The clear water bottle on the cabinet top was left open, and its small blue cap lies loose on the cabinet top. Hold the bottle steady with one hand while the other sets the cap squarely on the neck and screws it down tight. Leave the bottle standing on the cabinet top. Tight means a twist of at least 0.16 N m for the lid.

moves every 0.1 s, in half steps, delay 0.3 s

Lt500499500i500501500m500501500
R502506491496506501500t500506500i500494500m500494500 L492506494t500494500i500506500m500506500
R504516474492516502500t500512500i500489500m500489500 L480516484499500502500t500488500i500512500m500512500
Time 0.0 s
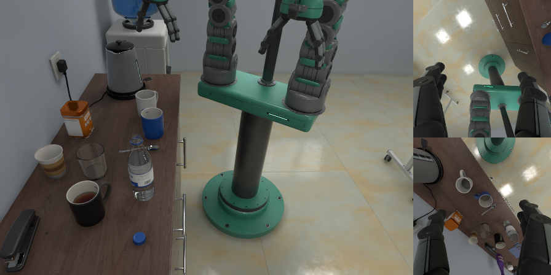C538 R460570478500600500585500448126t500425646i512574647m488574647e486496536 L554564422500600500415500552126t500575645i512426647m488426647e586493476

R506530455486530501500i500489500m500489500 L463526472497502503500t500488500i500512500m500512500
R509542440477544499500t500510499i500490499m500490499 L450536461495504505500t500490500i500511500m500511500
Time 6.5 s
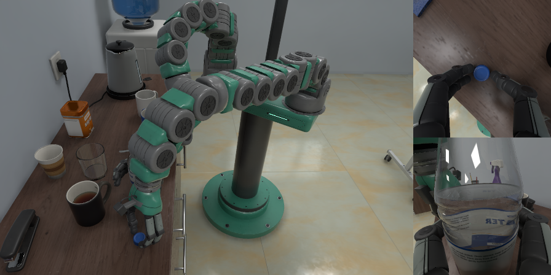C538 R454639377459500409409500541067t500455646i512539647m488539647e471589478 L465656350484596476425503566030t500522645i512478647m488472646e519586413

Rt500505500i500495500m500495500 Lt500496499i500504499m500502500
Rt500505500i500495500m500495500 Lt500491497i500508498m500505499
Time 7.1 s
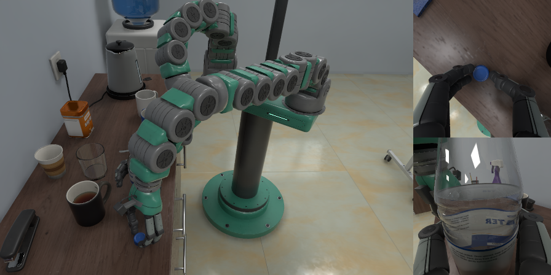C538 R454639377459500409409500541050t500464646i512531647m488531647e471589478 L464656350484596476425503566025t500519645i512479647m488476646e519586413

Rt500505500i500495500m500495500 Lt500490496
Rt500505500i500495500m500495500 L498496500m500502500
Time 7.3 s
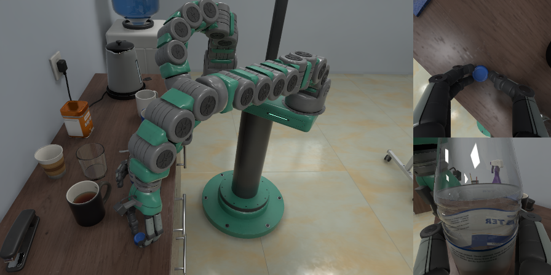C538 R454639377459500409409500541045t500467646i512528647m488528647e471589478 L464656350483596476425503566023t500519645i512479647m488478645e519586413

Rt500505500i500495500m500495500 L499478502
Rt500505500i500495500m500495500 L499456504499500502500
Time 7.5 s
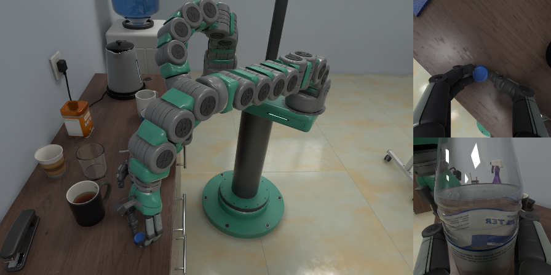C538 R455639377459500409409500541039t500469646i512525647m488525647e471589478 L464656350483596476425503566023t500519645i512479646m488479645e519586413

Rt500505500i500495500m500495500 L501432506495500505500t500495499i500506498
Rt500505500i500495500m500495500 L500412510495496505500
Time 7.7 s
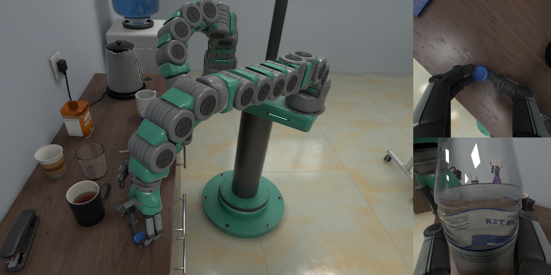C538 R454639376459500409409500541033t500472646i512523647m488523647e471589478 L464654350483596476425503566021t500517644i512481646m488477646e519585413

Rt500505500i500495500m500495500 L501400514495486505500
Rt500505500i500495500m500495500 L501398522497476507500
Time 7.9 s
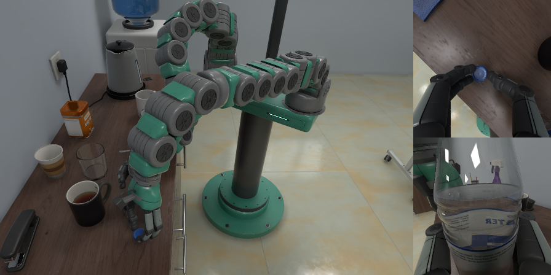C538 R454639376459500409409500541028t500475646i512520647m488520647e471589478 L464648351482595475425503566021t500517644i512481646m488477646e520578415

Rt500505500i500495500m500495500 L499398529497472507500
Rt500505500i500499500m500494500 L499402537499468506500
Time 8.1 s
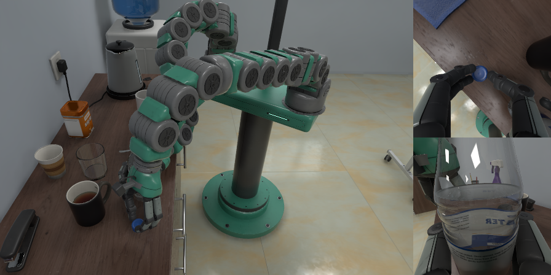C538 R454639377459500409409500541022t500478646i512517647m488517647e471589478 L464638352481594472422502562021t500518644i512481646m488477646e521570418

R500496502t500501500i500499500m500499500 L499404548501468504500t500494498
R502492508t500504498i500496498m500497498 L501412555504468501500t500493498i500508498m500505499
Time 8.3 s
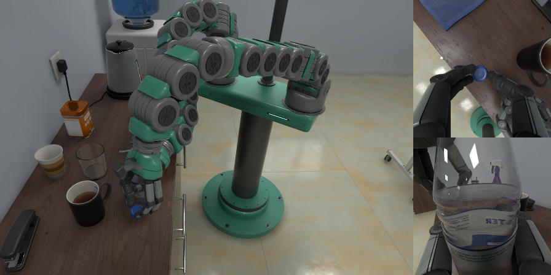C538 R454639376459500409409500541016t500481646i512515647m488515647e471589478 L464627355481593470416501554021t500518645i512481646m488477646e521562422

R505490519t500508496i500492497m500495497 L501416566504468501500t500492497m500506498
R507492531t500511495i500491496m500492496 L500420570504466501500t500491497i500509497
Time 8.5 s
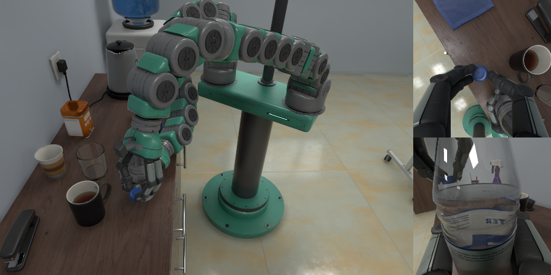C538 R455638377459500409409500541014t500483646i512514647m488512647e471589478 L464617359483593467410499544021t500517645i512481646m488477646e521555427

R511494545i500494498m500494498 L500428578504466501500
R513496555t500507498 L500442586504468499500
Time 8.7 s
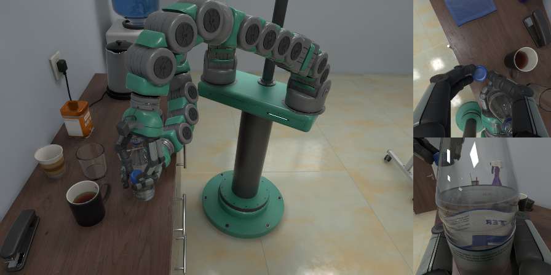C538 R455638378459500409409500541009t500485644i512511646m488511645e470588479 L464608366486593467406497534021t500517644i512481646m488477646e520549433

R516496560 L500452595506468499500
R516496560 L503472598507466496500
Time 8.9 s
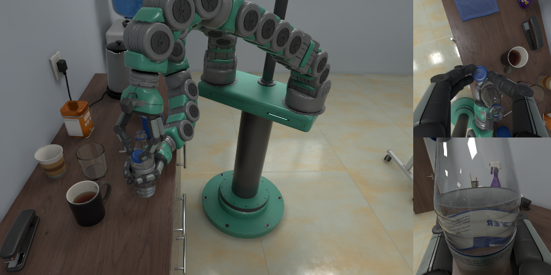C538 R455637381459500409409500541003t500488643i512508644m488508644e469588480 L464602372488594467403497525021t500517644i512481646m488477646e519546436

R516498558i500497500m500497500 L503492600507466494500
R512502553 L499502601506468492500
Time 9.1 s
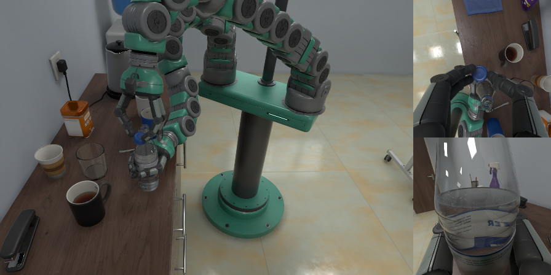C538 R458637389459500409409500541001t500489643i512507644m488507644e466588486 L464595384492594467401496511021t500517644i512481646m488477646e518538446

R508504541 L500510595506474492500
R507506529t500506498m500496499 L501520582506480492500
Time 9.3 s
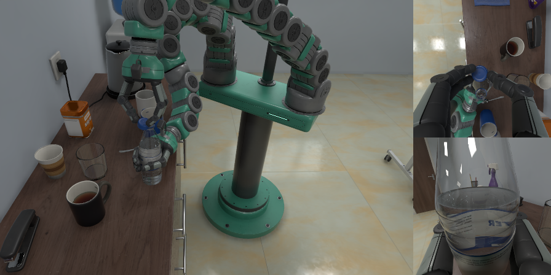C538 R459637395459500409409500541000t500489643i512507644m488507644e464587489 L465594394498595468400497498021t500517644i512481646m488477646e517534453

R506508515 L501520566
R501510506 L499516549503496495500
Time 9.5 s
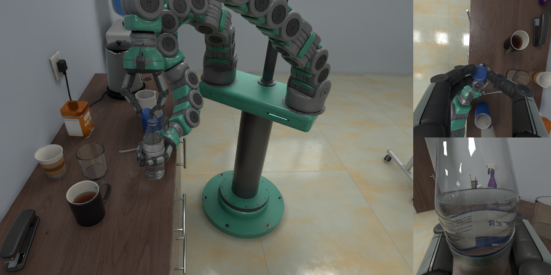C538 R460637400459500409409500541000t500489643i512506644m488507645e462588492 L464594404503595470401499488021t500517644i512481646m488477646e515532460

L502514534t500495498i500507497m500503499
L501514520t500496499i500507498
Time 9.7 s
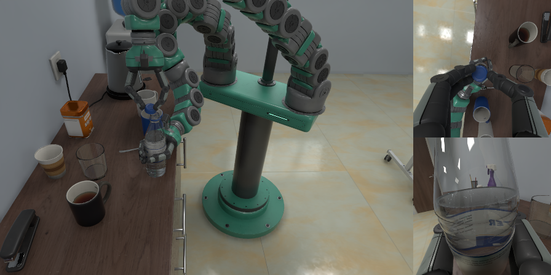C538 R461638402459500409409500541000t500489643i512506644m488506645e462588492 L464597411506596471401501484021t500517644i512481646m488477646e514531464

R500506502 L500508510502500500500
L499504504
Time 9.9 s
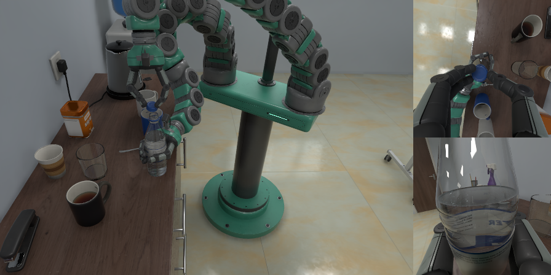C538 R461638402459500409409500541000t500489643i512506645m488506645e462588492 L465598415507596472401503483021t500517644i512481646m488477646e514531467

hold
hold
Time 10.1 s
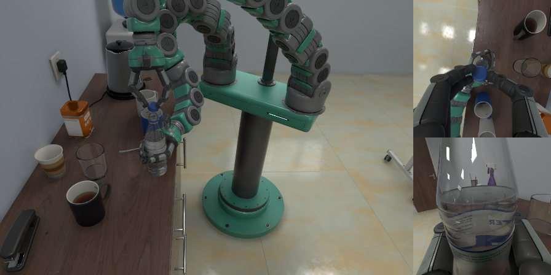C538 R461638402459500409409500541000t500490643i512506645m488506644e462588492 L465599416508596472401503483021t500518645i512482646m488477646e514531467

hold
L498502499493500496500
